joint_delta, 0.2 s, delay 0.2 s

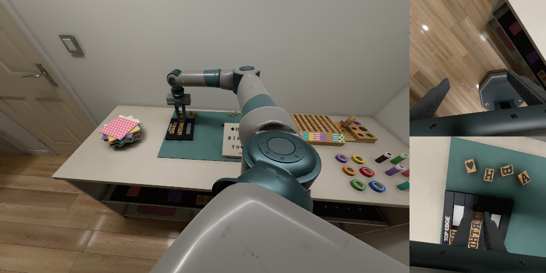R joints 81 65 -88 84 -93 83 -106, 608 -543 45, 0 0 -100, -83 -56 0, 23. L joints 107 42 -91 105 -75 97 -117, 579 218 263, 0 0 -100, 0 -100 0, 128. Torso joints 664. Base. Head -55 46. Camera 102 -68 590, 40 -57 -72, -82 -57 0

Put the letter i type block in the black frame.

R490500498505496489506494 B500500500
